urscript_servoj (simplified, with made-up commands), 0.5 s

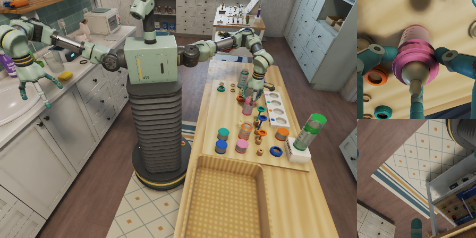R joints 6 117 11 107 -99 119 70, 320 -469 302, 0 0 -100, 0 100 0, 142, tips 0 -82 147, 71 41 147, -71 41 147. L joints 68 112 -70 120 -116 103 -41, 222 549 113, 0 0 -100, 95 -32 0, 50, tips 0 32 145, 29 -17 146, -29 -16 146. Torso joints 341. Base. Camera 1047 31 780, -73 8 -68, 12 99 0
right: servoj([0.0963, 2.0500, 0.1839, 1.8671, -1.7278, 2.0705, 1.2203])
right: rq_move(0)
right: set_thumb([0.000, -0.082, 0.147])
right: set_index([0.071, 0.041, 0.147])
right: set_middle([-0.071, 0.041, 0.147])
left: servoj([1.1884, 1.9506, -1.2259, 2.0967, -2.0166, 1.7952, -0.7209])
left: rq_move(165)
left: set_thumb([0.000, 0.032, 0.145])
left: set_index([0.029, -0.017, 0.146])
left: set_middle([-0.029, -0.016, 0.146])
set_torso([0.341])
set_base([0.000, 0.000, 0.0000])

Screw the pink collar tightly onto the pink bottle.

right: servoj([0.0916, 2.0544, 0.1894, 1.8653, -1.7244, 2.0708, 1.2210])
left: servoj([1.0897, 1.9623, -1.1985, 2.0976, -1.9661, 1.6978, -1.4559])
left: rq_move(192)
left: set_thumb([0.000, 0.004, 0.132])
left: set_index([-0.008, 0.004, 0.124])
left: set_middle([0.007, 0.004, 0.124])
set_torso([0.340])
set_base([0.000, 0.000, 0.0001])
